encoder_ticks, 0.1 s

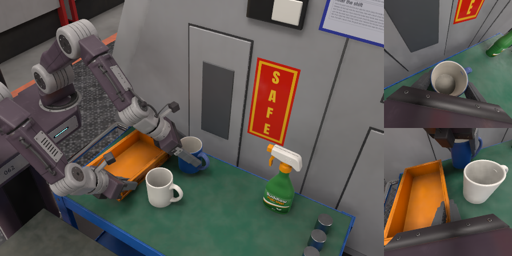R joints -10 44 99 68 47 51, 475 64 914, 7 70 -71, 100 -9 0, 12. L joints -9 39 94 -60 38 102, 585 247 952, 44 46 -77, 73 -69 0, 78. Torso joints 635. Camera 1020 -457 1761, -40 65 -65, 85 53 0
1938,2554,3174,2824,2585,2632,12,1949,2494,3118,1368,2475,3204,78,635

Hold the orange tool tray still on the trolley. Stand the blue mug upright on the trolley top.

1938,2553,3177,2829,2582,2625,8,1948,2508,3125,1344,2465,3234,67,635
